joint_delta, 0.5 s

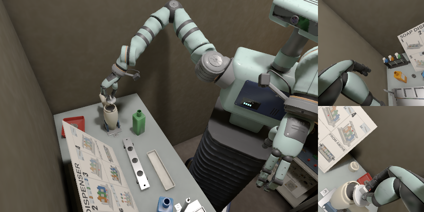R joints 73 142 -100 123 85 -36 54, 253 -595 199, 1 -1 -100, 83 -55 1, 1, tips 13 31 104, 17 46 105, 3 44 105. L joints 135 38 -90 87 126 -94 106, 466 -36 439, 0 0 -100, -100 0 0, 81, tips 13 10 103, 18 -89 104, 3 -89 105. Torso joints 306. Base. Camera 749 -174 767, -68 -25 -69, -43 90 9

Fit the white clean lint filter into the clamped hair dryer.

R504473480475546563365499t501516494i500490496m501494497 L503502501500503498500500 T498 B500500500
